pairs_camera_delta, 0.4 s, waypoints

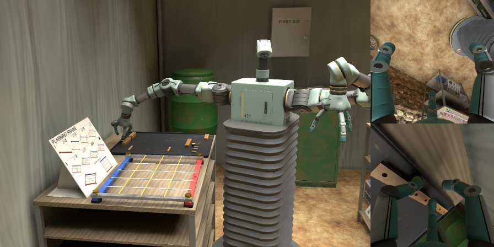R -404 74 2456, -24 79 56, -19 -60 77, 43, tips 0 -30 146, 26 15 146, -26 15 146. L 568 34 1453, 2 97 26, -86 -11 49, 142, tips 0 82 147, 71 -41 147, -71 -41 147. Base. Camera 743, -2 -97 -26

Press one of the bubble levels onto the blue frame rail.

R: position x=-2 y=+7 z=-6 grip=+1 thumb thumb_x=+0 thumb_y=+0 thumb_z=+0 index index_x=+0 index_y=+0 index_z=+0 middle middle_x=+0 middle_y=+0 middle_z=+0 | L: position x=+0 y=+0 z=+0 | base forward=+0 left=+0 turn_left=+0.0
